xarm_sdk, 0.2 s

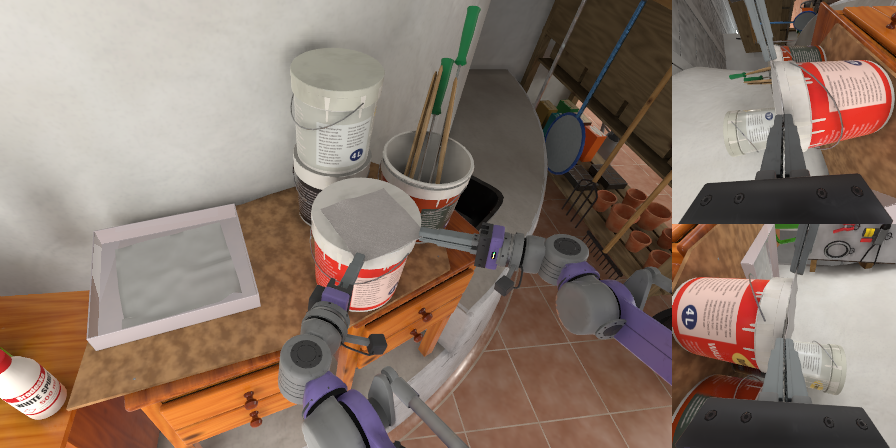R 453 21 1191, 47 86 -17, 9 15 98, 2. L 398 164 1190, 86 -47 -17, -16 8 -98, 2. Camera -32 292 1757, 67 -13 -73, -13 -99 6
right.set_servo_cartesian([452.6, 21.0, 1191.0, 100.0, -0.4, 151.3])
right.set_gripper_position(19)
left.set_servo_cartesian([397.8, 163.9, 1190.0, -100.1, -0.4, -118.7])
left.set_gripper_position(20)

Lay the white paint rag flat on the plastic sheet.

right.set_servo_cartesian([453.1, 21.6, 1213.5, 101.4, -0.4, 150.2])
right.set_gripper_position(0)
left.set_servo_cartesian([398.1, 165.5, 1213.1, -101.2, -0.1, -118.7])
left.set_gripper_position(0)
